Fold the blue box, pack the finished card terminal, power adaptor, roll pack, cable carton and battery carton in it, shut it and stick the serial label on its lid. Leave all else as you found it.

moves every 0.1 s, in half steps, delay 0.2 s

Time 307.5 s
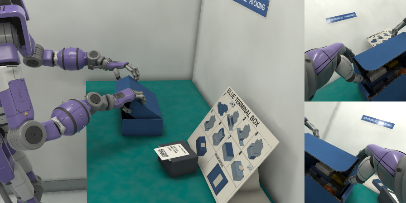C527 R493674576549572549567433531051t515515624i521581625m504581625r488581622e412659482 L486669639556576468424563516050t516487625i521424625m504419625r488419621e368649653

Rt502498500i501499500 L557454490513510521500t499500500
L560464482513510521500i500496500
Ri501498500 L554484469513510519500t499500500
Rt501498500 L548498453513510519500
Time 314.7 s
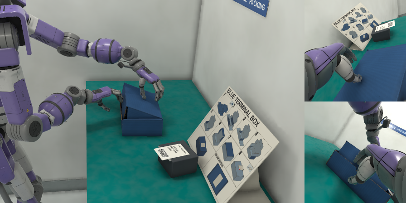C527 R466690605552578534566438542052t515513625i521580625m504580625r487583622e400668507 L509678605512598486413517547050t514485624i521420625m504419625r488419621e411633638

R480494474r500497500 L498510498
R484490472r501496500 L498510500t503505501
R491494481r501496500
L498506500t503505500
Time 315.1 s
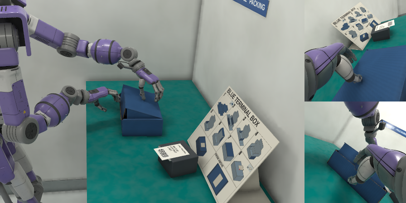C527 R462688601552579534566438542052t515513625i521580625m504580625r487584622e397668501 L509679605511598486413517547051t515485625i521420625m504419625r488419621e411633638

hold
hold
L496512499t502506500
R500498500 L494518499
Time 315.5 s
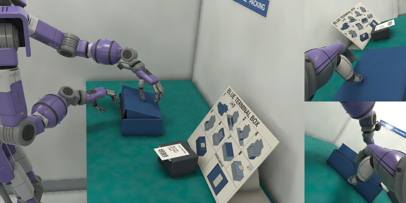C527 R462688600552579534566438542052t515513625i521580625m504580625r488581622e397667501 L509680605511598486413517547051t515485624i521420625m504419625r488419621e411633638

L496518499
L496516499
L498516498
L498516498
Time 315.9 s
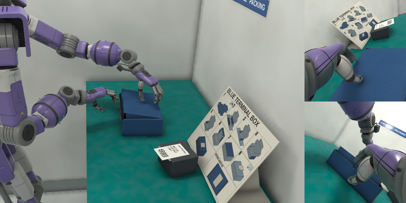C527 R462687600552579534566438542052t515513625i521580625m504580625r488581622e397667501 L508682605511598486413517547052t516487624i521420625m504419625r488419621e410635637

L498514498
L498512500
L500510500t501504501
L498510498
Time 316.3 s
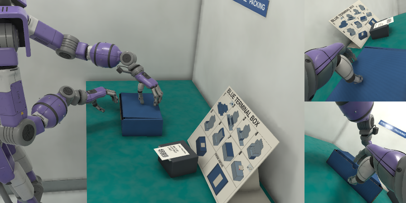C527 R462687600552579534566438542052t515513625i521580625m504580625r488581622e397667501 L508684605511598486413517547053t516487624i521420625m504419625r488419621e410635636

Lt500503500
L498504500t500503500
Lt500502500
hold
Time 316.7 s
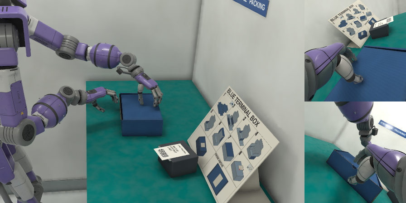C527 R462687600552578534566438542052t515513625i521580625m504580625r488581622e397667501 L508685604511598486413517547054t516488625i521420625m504419625r488419621e410636636

R502502500 Lt499502500
R502512498500502498500 Lt499501500
R503522496501502496500
R501528496503502496500
R501528496
R502528498502502498500 Lt499500500
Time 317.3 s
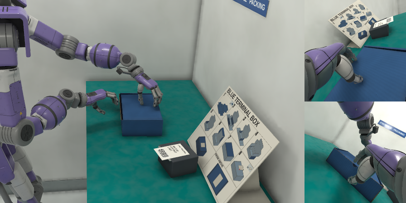C527 R462692599554577534565436541052t515513625i521580625m504580625r488581622e395668501 L508685604511598485413517547054t516488625i521420625m504419625r488419621e410636636

R504528497501504496500
R506526499501504496500
R508520501502502498500
R518510502 Lt499500499
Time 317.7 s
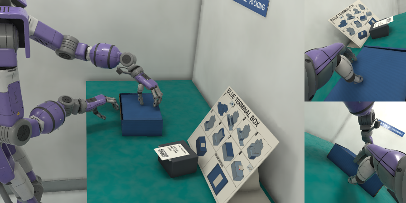C527 R463697598557575534564434539052t515513625i521580625m504580625r488581622e392668503 L508685604511598485413517547053t516488625i521420625m504419625r488419621e410636636

R525504503 Lt498499499
R516500502
R506500501
Rr499503500
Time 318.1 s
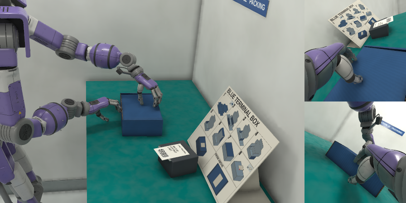C527 R466698599557574534564433538052t515513625i521580625m504580625r488579621e394668504 L507685604511598486413517547053t514487624i521420625m504419625r488419621e410636636

hold
R501500496502500500500t500502500i500497500m500497500r499498501
R485488480501502496500t500505500i500495500m500495500r500496501 Lt500500501
R470476458501504494500e476496455 L502500500t501500501
R476474439503504492500t500505500i500495500m500495500r500496500 L502490500
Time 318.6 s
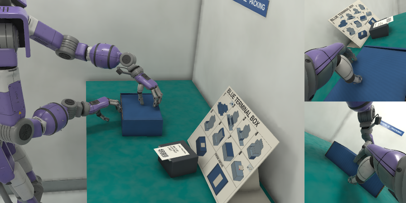C527 R466697597559573534563432537048t515515625i521578625m504578625r487577622e393668502 L508685605511598485413517547053t514487624i521420625m504419625r488419621e410636636

R494478424503504492500t500501500i500499500m499500500 L502480500
R507482414503504492500t501511498i500494499m500497499 L504472499
R514486409503506490500t500502500i501498500m500498500 L504474499
R519492411503506490500t500509498i500495499e503472431 L506474501
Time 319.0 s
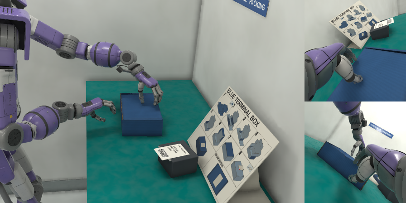C527 R463692581564569534560428534039t515520625i520573625m504575625r487573622e389665487 L508682604511598485413517547052t515487625i521420625m504419625r488419621e410635637

R519496415503506492500t499497501i500501501 L506476503
R524500418503504492500i500501500 L511474505
R528502418503504490500 L511476505
R529500417503506490500 L515476506
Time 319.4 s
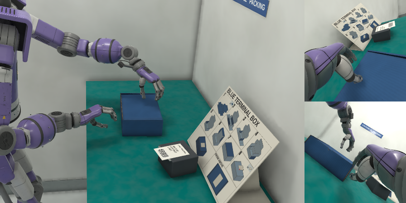C527 R468690562570564533556423530034t515523624i521571625m504572625r487573622e389658473 L510676605512598485413517547052t515487625i521420625m504419625r488419621e412632638

R531500417503506492500 L519476508
R532500423503506492500 L521478507
R536500423503506492500 L521482509
R538500422503506492500 L513490506
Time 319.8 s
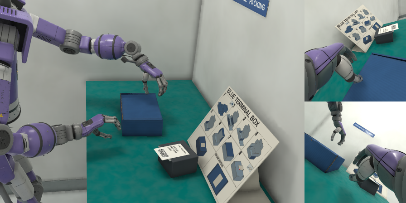C527 R475690544575558532551418526036t515521625i521572625m504572625r487573622e393651463 L514671607511598485413517547052t515487625i521420625m504419625r488419621e415628636

R540500424503504490500 L504496501
R543502428503504490500
R546504433503506492500
R551504431503506494500
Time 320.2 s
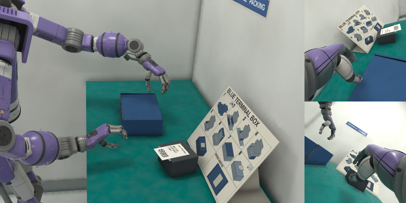C527 R484690527580551531546414522036t515521625i521572625m504572625r487573622e398645457 L515669607511598485413517547052t515487625i521420625m504419625r488419621e417626635

R553504430501504494500
R562502437501504492500
R567504457503504494500
R575502484501504496500
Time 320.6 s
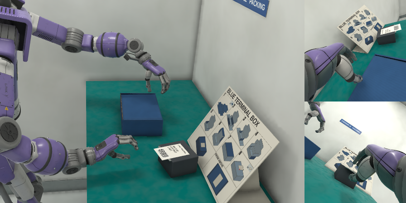C527 R496690512584546529542411520036t515521625i521572625m504572625r487573622e404643456 L515669607512598485413517547052t515487625i521420625m504419625r488419621e417626635

R570500507
R542500511500502500500
R515500504
hold
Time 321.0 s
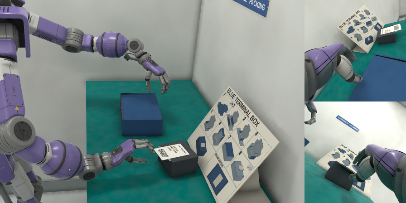C527 R510690511586544528540410518036t515521625i521572625m504572625r487573622e412646461 L515670607511598485413517547052t515487625i521420625m504419625r488419621e417626635

hold
hold
hold
R511502505
R523504509
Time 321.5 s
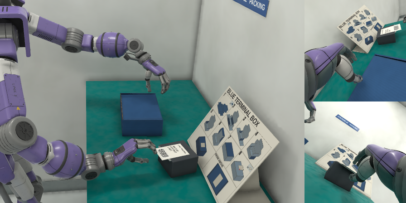C527 R510690511586544528540410518036t515521625i521572625m504572625r487573622e412646461 L515669607511598485413517547052t515487625i521420625m504419625r488419621e417626635

R530504512
R530504512
R530504512
R528504510
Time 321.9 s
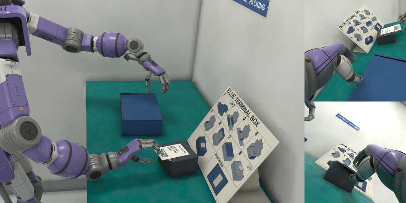C527 R516691514586544528540410518036t515521625i521572625m504572625r487573622e416648466 L515669607511598485413517547052t515487625i521420625m504419625r488419621e417626635

R517502508
hold
hold
hold
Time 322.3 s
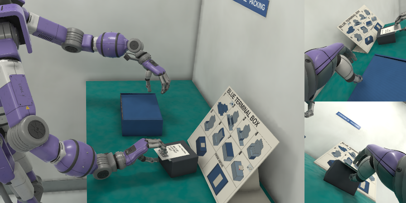C527 R520692515586544528540410518036t515521625i521572625m504572625r487573622e418648469 L515669607511598485413517547052t515487625i521420625m504419625r488419621e417626635

hold
R502502500t500505499i500498500m500498500r500496500
Rt500507499i500496500m500495500r500494500
R502500500
Rt500504500i500496500m500495500r500494500
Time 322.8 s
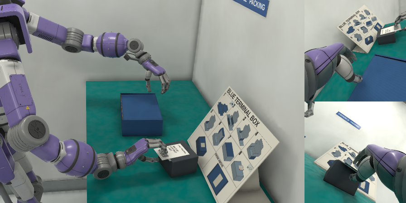C527 R520692515586544528540410518033t515523625i521571625m504572625r487571622e419649469 L515669607511598485413517547052t515487625i521420625m504419625r488419621e417626635

Rt500503500i500496500m500495500r500494500
Rt500503500i500496500m500495500r500494500
Rt500503500i500496500m500495500r500494500
Rt500503500i500496500m500495500r500494500
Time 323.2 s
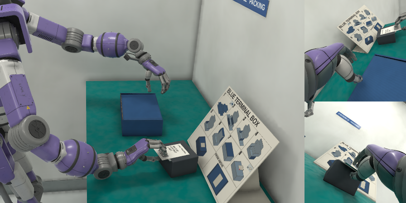C527 R520692515586544528540410518022t515529624i521566625m504565625r487564622e419648469 L515669607511598485413517547052t515487625i521420625m504419625r488419621e417626635

Rt500503500i500496500m500495500r500494500
Rt500504500i500496500m500495500r500494500
Rt500504500i500496500m500495500r500494499
Rt500504500i500496500m500495500
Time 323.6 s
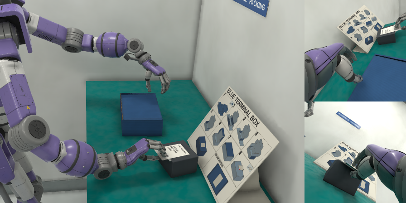C527 R520692515586544528540410518013t515532624i521561625m504559625r487557622e419648469 L515669607511598485413517547052t515487625i521420625m504419625r488419621e417626635

Rt500504500i500495500m500495500r500497500
R500502500t500504500i500495500m500500499r500499500
R500502500t500504500i500495500m500501499
R500500500500498500500t500504500i500499500
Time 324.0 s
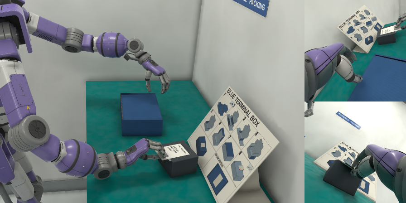C527 R520692515586544528540410518003t515537624i521556625m504555626r487552622e419648469 L515669607511598485413517547052t515487625i521420625m504419625r488419621e417626635

R500498500t500504500
R500494500t500504499i500496499m500499500r501498499
R498488500t501510496i499491497m500497499
R498486500t502515493i499488495m500496498r501497499
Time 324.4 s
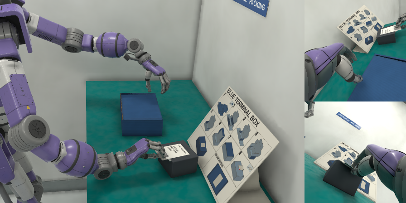C527 R520691515585544528540410518001t515540625i521556626m504556625r487552622e419648468 L515670607511598485413517547052t515487625i521420625m504419625r488419621e417627635

R498486500t502516493m500496498
R498482498i499489496
R496480499t501515494
R496482499
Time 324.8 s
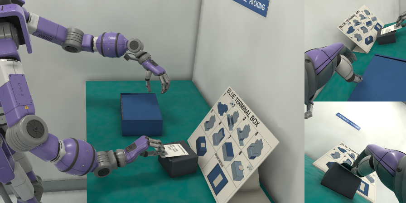C527 R519688515585544528540410518000t516542623i521553625m504553624r488551621e418647466 L515669607511598485413517547052t515487625i521420625m504419625r488419621e417626635

R496486499
R498490498
hold
hold
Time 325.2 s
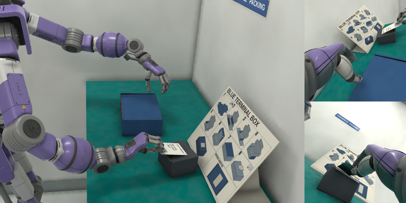C527 R519684515585544528540410518000t515542623i520553626m504553624r488551621e417645463 L515669607511598485413517547052t515487625i521420625m504419625r488419621e417626635

hold
R490470501
R480442505
R477442511500502500500
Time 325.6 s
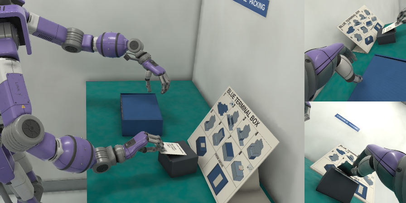C527 R518684515585544528540410518000t515542623i520553626m504553624r488551621e416644461 L515670607511598485413517547052t515487625i521420625m504419625r488419621e417627635

R479458521500504498500
R479470537500506498500
R475476552502508498500
R472482564502508498500
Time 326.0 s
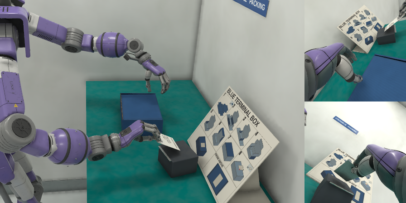C527 R513672519586543526540410517000t515542623i520553626m504553624r488551621e411643458 L515669607511598485413517547052t515487625i521420625m504419625r488419621e417626635

R473488570501508496500
R473492570501508496500
R474494566500508498500
R476496564500508498500
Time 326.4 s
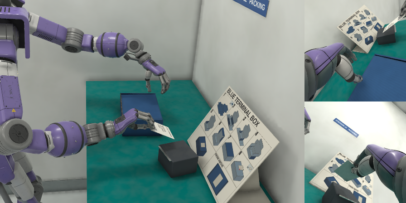C527 R508669532589541521539409514000t515542623i520553626m504553624r488551621e407652467 L515669607511598485413517547052t515487625i521420625m504419625r488419621e417626635

R476496564500506498500
R474498562502506498500
R475500556502506498500
R486502532
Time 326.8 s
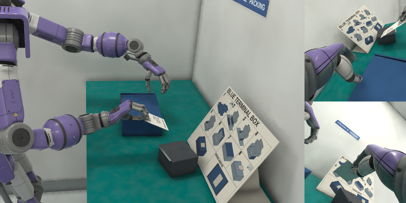C527 R502668546590540516539408512000t515542623i520553626m504553624r488551621e403660478 L515669607511598485413517547052t515487625i521420625m504419625r488419621e417626635

R495500511
hold
hold
R492502529498502498500
